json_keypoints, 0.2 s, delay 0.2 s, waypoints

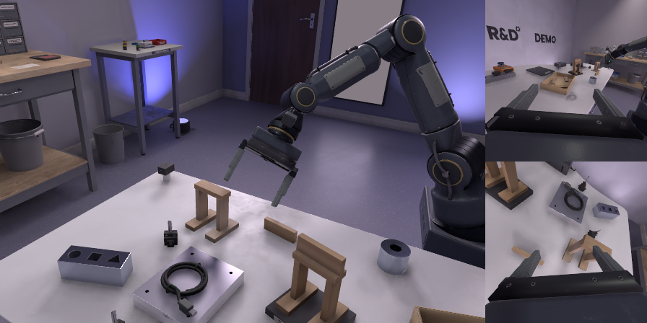R 386 -626 101, 66 -22 -72, 16 -89 42, 104. L 386 174 185, 45 -89 -7, -89 -45 0, 110. Base. Camera 1036 -404 493, -84 -32 -43, -37 93 3
{"right": {"points": [306.8, -599.5, 187.5, 376.1, -570.6, 75.2, 396.2, -681.3, 127.7]}, "left": {"points": [332.8, 281.5, 193.9, 328.3, 145.4, 185.4, 444.5, 203.6, 185.4]}, "base": [0.0, 0.0, 0.000]}

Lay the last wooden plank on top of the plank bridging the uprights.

{"right": {"points": [303.4, -558.7, 169.3, 394.4, -524.9, 75.3, 367.2, -645.3, 87.6]}, "left": {"points": [332.7, 281.5, 193.8, 328.2, 145.3, 185.4, 444.5, 203.5, 185.4]}, "base": [0.1, 0.7, 0.000]}
